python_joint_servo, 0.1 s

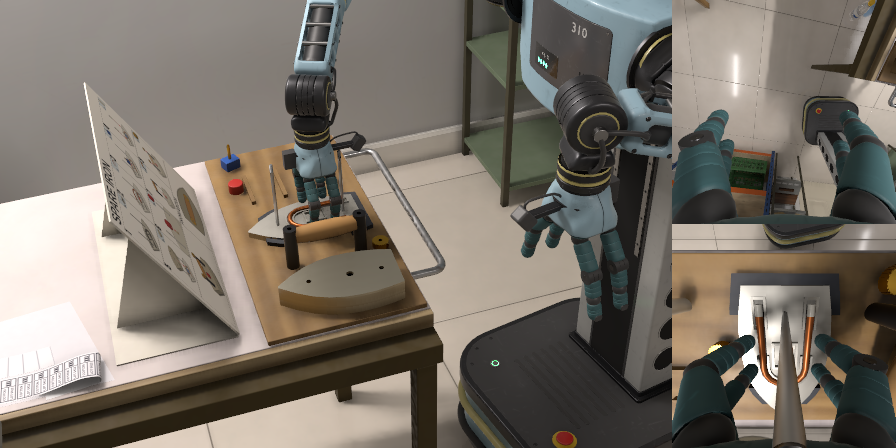R joints 101 38 -119 95 -83 67 153, 493 -175 43, 0 0 -100, 16 99 0, 61, tips 19 -37 131, 19 40 131, -19 39 131, -19 -38 131. L joints 149 76 -130 102 106 -105 113, 412 410 277, 0 0 -100, 0 -100 0, 112, tips 19 66 131, 19 -66 131, -19 -66 131, -19 66 131. Torso joints 581. Base. Camera 1033 1129 1057, -32 -73 -60, -90 44 -6
right.servo_j([1.756, 0.665, -2.071, 1.660, -1.454, 1.174, 2.667])
right.gripper.move(0.061)
right.move_thumb(0.019, -0.037, 0.131)
right.move_index(0.019, 0.040, 0.131)
right.move_middle(-0.019, 0.039, 0.131)
right.move_ring(-0.019, -0.038, 0.131)
left.servo_j([2.598, 1.332, -2.267, 1.774, 1.845, -1.832, 1.969])
left.gripper.move(0.112)
left.move_thumb(0.019, 0.066, 0.131)
left.move_index(0.019, -0.066, 0.131)
left.move_middle(-0.019, -0.066, 0.131)
left.move_ring(-0.019, 0.066, 0.131)
torso.move(0.581)
base.move(0.000, 0.000, 0.000)

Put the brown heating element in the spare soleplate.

right.gripper.move(0.066)
right.move_thumb(0.019, -0.041, 0.131)
right.move_index(0.019, 0.042, 0.131)
right.move_middle(-0.019, 0.041, 0.131)
right.move_ring(-0.019, -0.041, 0.131)
